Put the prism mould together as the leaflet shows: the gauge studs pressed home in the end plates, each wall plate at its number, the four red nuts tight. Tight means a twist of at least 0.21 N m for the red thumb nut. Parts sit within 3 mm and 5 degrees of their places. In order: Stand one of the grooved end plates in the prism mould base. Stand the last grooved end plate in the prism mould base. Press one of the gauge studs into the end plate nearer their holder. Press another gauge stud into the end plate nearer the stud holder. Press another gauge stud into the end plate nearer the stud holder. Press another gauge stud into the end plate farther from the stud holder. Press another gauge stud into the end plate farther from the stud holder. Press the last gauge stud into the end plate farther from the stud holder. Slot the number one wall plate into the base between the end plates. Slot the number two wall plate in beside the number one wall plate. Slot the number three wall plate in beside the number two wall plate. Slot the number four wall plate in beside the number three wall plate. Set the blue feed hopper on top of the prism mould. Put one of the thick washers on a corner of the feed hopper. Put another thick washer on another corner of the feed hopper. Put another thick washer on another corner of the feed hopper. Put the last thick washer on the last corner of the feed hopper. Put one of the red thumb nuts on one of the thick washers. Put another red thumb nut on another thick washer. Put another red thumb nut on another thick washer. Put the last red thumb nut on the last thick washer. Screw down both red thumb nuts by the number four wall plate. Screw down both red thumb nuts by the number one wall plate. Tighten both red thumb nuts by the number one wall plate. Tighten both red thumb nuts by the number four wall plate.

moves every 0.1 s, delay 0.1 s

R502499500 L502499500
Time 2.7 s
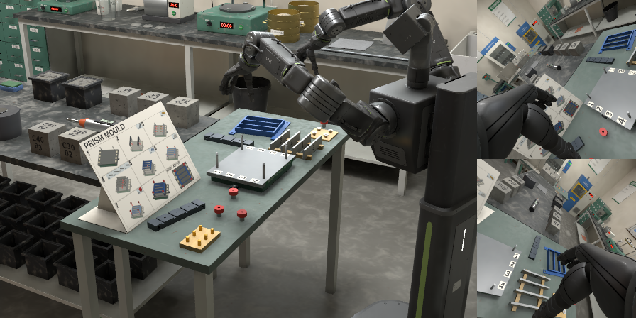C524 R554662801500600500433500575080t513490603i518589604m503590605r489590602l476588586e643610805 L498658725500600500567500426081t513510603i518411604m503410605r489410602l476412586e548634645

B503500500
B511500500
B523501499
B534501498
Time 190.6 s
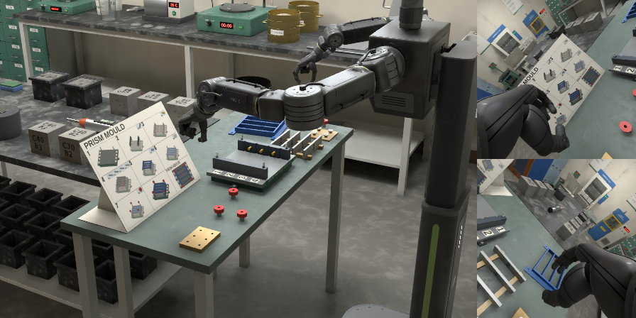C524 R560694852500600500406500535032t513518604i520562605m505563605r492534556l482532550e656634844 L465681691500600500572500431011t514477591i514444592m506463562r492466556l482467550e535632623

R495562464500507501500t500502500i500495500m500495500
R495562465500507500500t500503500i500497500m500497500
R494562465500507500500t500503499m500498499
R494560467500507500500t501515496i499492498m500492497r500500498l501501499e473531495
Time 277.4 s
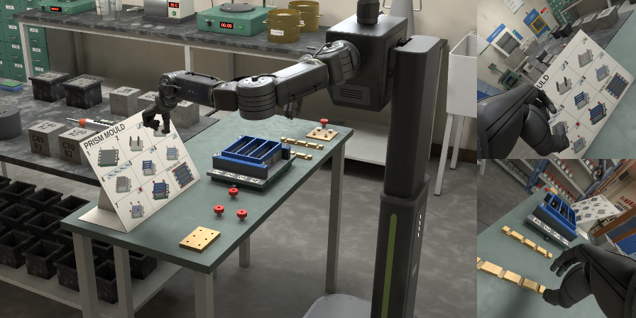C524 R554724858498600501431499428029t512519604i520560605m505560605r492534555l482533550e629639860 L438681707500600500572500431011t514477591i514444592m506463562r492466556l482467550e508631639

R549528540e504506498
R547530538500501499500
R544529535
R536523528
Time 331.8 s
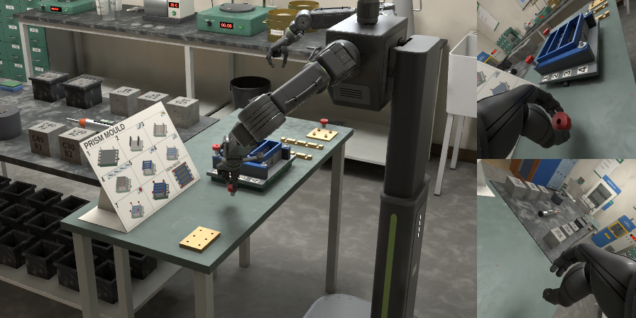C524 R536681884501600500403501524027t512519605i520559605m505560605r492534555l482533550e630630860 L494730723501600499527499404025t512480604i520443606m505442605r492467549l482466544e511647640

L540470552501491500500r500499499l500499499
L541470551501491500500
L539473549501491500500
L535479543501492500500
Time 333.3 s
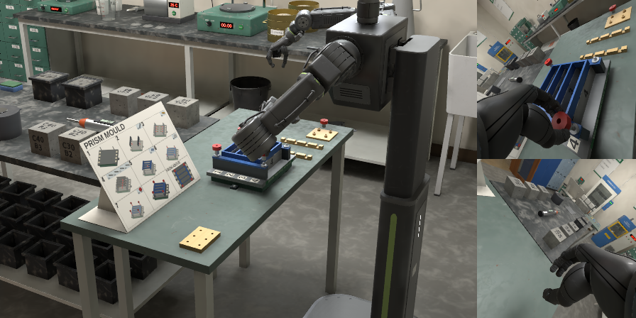C524 R536681884501600499403501524027t512519605i520559605m505560605r492534555l482533550e630630860 L517717753500600500543500410025t513480604i520443606m505442605r491465547l482465543e507667658

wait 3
L501500499
L500501499
L500503499501500500500
L500505499
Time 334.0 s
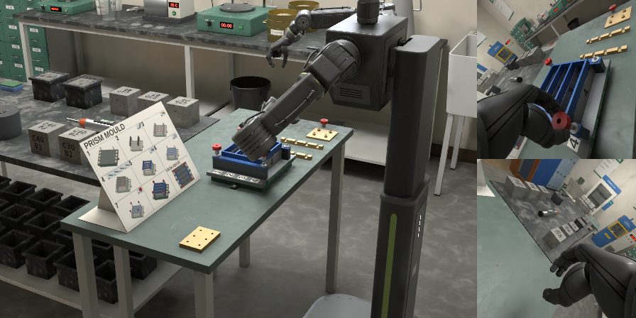C524 R536681884501600499403501524027t512519605i520559605m505560605r492534555l482533550e630630860 L517717752500600500543500410025t513480604i520443606m505442605r491465547l482465543e507667658

L500506499502500500500
L500506499
L501507499
L501507499
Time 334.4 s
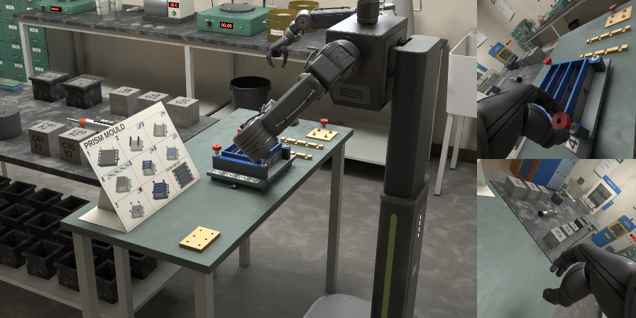C524 R536681884501600499403501524027t512519605i520559605m505560605r492534555l482533550e630630860 L517719753501600502543502410025t513480604i520443606m505442605r491465547l482465543e508667657

L501506499
hold
L500502499
hold
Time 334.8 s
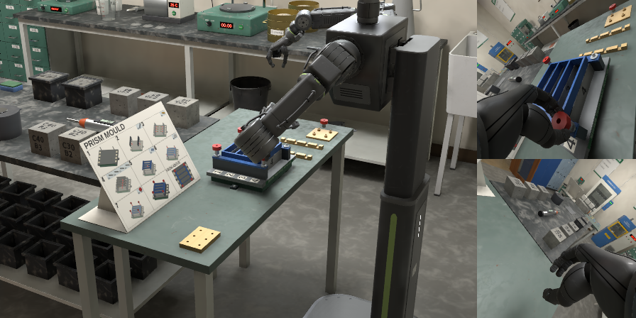C524 R536681884501600499403501524027t512519605i520559605m505560605r492534555l482533550e630630860 L517721753500600502543502410025t513480604i520443605m505442605r491465547l482465543e508668657

hold
L500501499500515500500t501486497i499508498m500506499r500499500
L501502499500530500500t502478493i499512496m500509497
L501502499500542500500t502477493i498513496m500510497
L500502498500546500500t503476492i498513496
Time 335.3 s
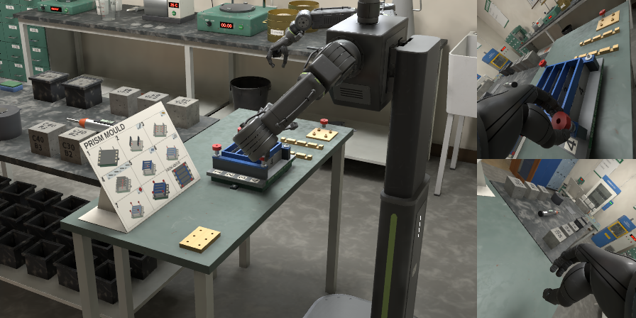C524 R536681884501600500403501524027t512519605i520559605m505560605r492534555l482533550e630630860 L517721753501600502525501403024t512480604i520444605m505443605r491464547l482465543e505663657

L500501498501547501500
L500501499501544501500
L499501499501532500500
hold
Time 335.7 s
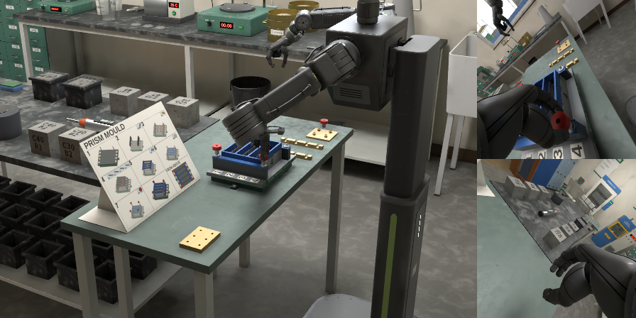C524 R536681884501600500403501524027t512519605i520559605m505560605r492534555l482533550e630630860 L517721753500600502473502404024t512479604i520443605m505443605r491464547l482465543e498654660

L500501499
hold
hold
hold
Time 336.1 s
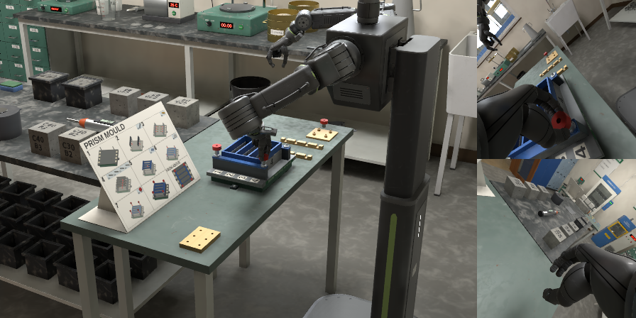C524 R536681884501600499403501524027t512519605i520559605m505560605r492534555l482533550e630630860 L517721753501600502464502407024t513479604i520443605m505443605r491464547l482465543e497653661

hold
L501500499t501482495i499510497m500507497
Lt500494499i500504499m500503499
L501499499t500501500i500499500m500499500
Lt500501500m500499500
L501497498t500501500i499498500m500498500
L501493498t500502500i500498500m500498500
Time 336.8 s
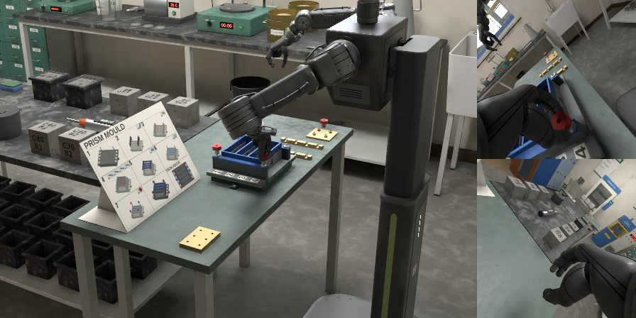C524 R536681884501600499403501524027t512519605i520559605m505560605r492534555l482533550e630630860 L517721753501600502464502407028t513482604i520441605m505441605r491464547l482465543e497653661

L501488499t500505500i500494500m500494500r500500501l500501501
L501485499t500508500i500492500m500491500r500501504l500500502
L500485499m500494500r500501503l500501503
L500489499t499503500m500497500r500501505l501502503
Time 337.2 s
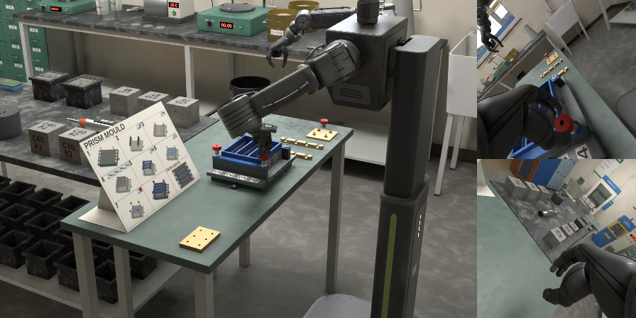C524 R536681884501600499403501524027t512519605i520559605m505560605r492534555l482533550e630630860 L517717753501600502464502407041t513487605i520434605m505434605r491465550l481465544e497651660

Lr500501504l501502504
Lr500501504
Lr500500502l500500503
hold
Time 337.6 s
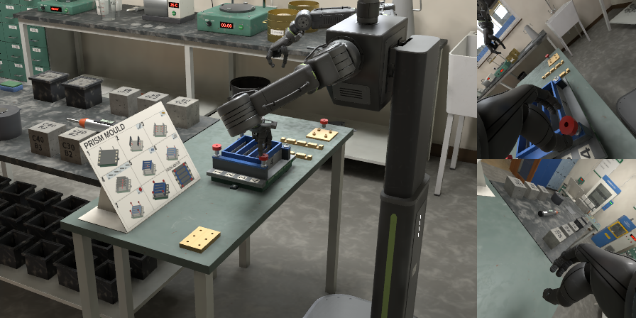C524 R536681884501600499403501524027t512519605i520559605m505560605r492534555l482533550e630630860 L517715753501600502464502407044t512489604i520432605m505433605r491466555l482467550e497650660

Lr500500501
R504502499t500495500i500506501m500505501 L497498497500499500500
R508507500t500492500i500509501m500508501 L492494494500496500500e500492494
R517517502500499500500i500508500m500507500 L481489488500492500500
R527528504500497500500 L469484481500486500500
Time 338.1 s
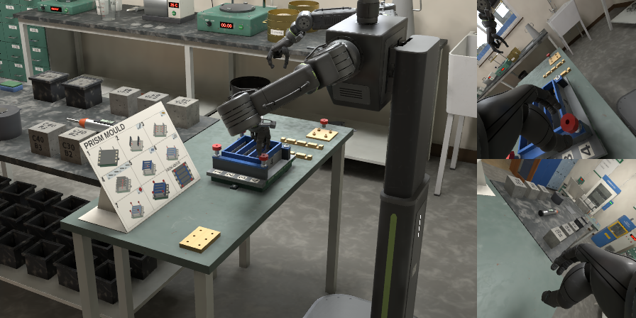C524 R538683884501600499403501524041t512513605i520566606m505566606r492534555l482533550e632630860 L514714751501600502468502405044t512489604i520432605m505433605r492466556l482467550e497648658

R536538506501496500500 L458480475500482500500
R543545506501496500500 L451477470500479500500
R546549507501496500500 L447476468500477500500
R547550508500496500500 L444476467500476500500
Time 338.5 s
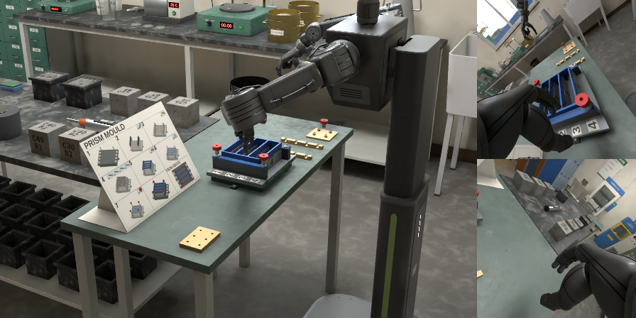C524 R551697886501600500402501519043t512511605i520568605m506568605r492534555l482533550e640631857 L499707742501600502489502401044t512489604i520432605m505433605r492466556l482467550e502641648

R547551508500495500500 L444476467500476501500
R547551509500495500500 L444476466499476501500
R547550509500495500500 L443476466499476500500
R548550509501496500500 L443476466499476500500
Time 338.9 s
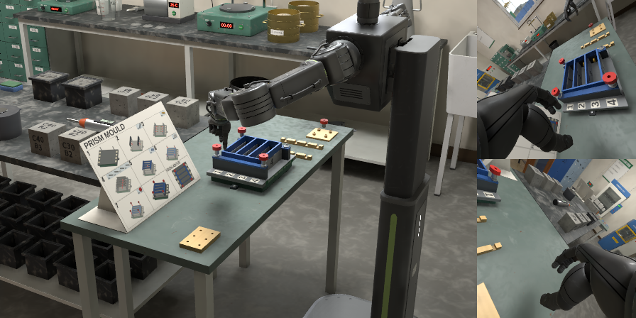C524 R566715889500600499401500514043t512511605i520568605m506568605r492534556l482533550e643632856 L480699732500600502517501401044t512489604i520432605m505433605r492466556l482467550e507636640

R546549508501496500500 L444476467500476500500
R544547508501496500500 L444476467499476500500
R538540507501496501500 L444476467499476501500
R529531505 L444475466499476501500
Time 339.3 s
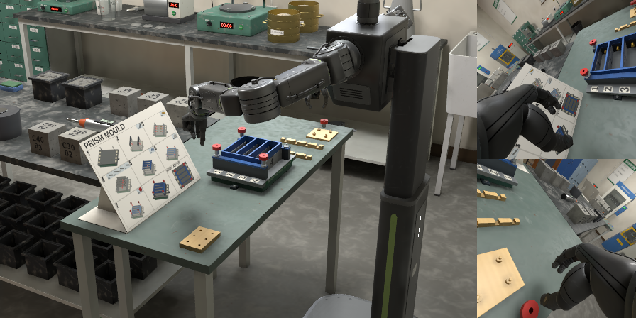C524 R580730892500600500400500509043t512511605i520568605m506568605r492534556l482533550e642635856 L461691721501600501543501410044t512489604i520432605m505433605r492466556l482467550e509633638

R519520503501498500500 L445476467499476501500
R511510501 L448477468500477501500
R505504500 L455481473500480500500e494495505
L466485479500485500500
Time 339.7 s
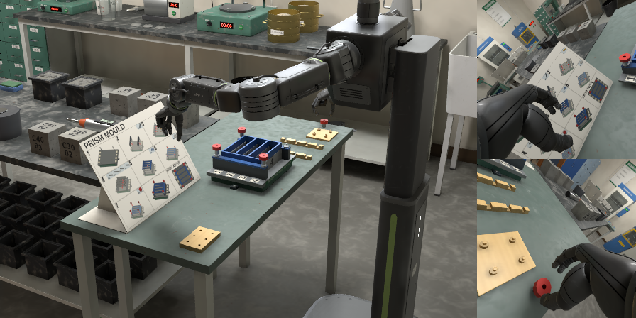C524 R585736893500600500400500507043t512511605i520568605m506568605r492534556l482533550e642638856 L445684712500600501563501423044t512489604i520432605m505433605r492466556l482467550e509632638

L478490486499490501500
L489495493499495501500
hold
hold
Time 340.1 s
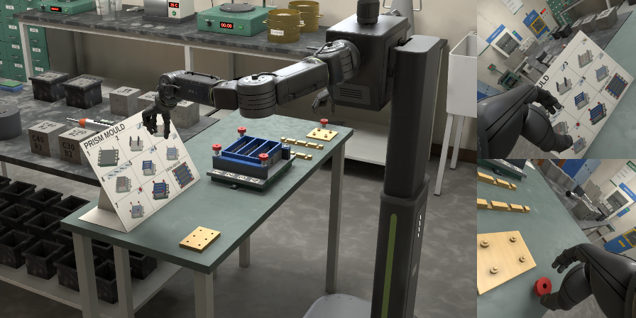C524 R585736893500600500400500507043t512511605i520568605m506568605r492534555l482533550e642638856 L438681707500600501572500430044t512489604i520432605m505433605r492466556l482467550e508630639

hold
R500504500
R501509500
R501516501
R502519501499500501500t501504500i500497500m500497500
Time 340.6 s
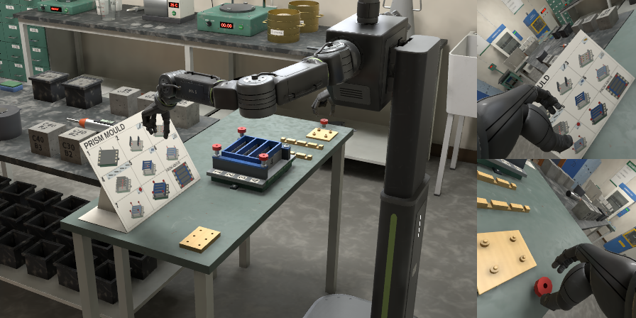C524 R585738893500600500400500507043t512511605i520568605m506568605r492534556l482533550e641640856 L437681707500600500572500430044t512489604i520432605m505433605r492466556l482467550e508630639

R501518500t501506500i500495500m500495500 L501499499
R502514499t500506500i500495500
R501508499t500505500i500495500m500495500
Rt500505500i500495500m500495500
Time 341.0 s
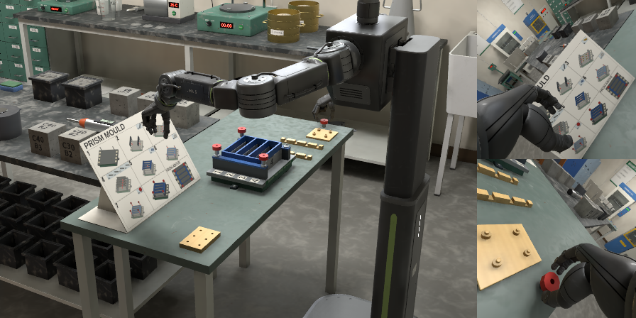C524 R585743894499600499400499507033t513517605i520563605m505563605r492534556l482533550e639646855 L437681707500600500572500430044t512489604i520432605m505433605r492466556l482467550e508630639

Rt500505500i500495500m500495500
Rt500505500i500495500m500495500
Rt500500499i500495500m500501500
Rt500504499i500499500m500499500
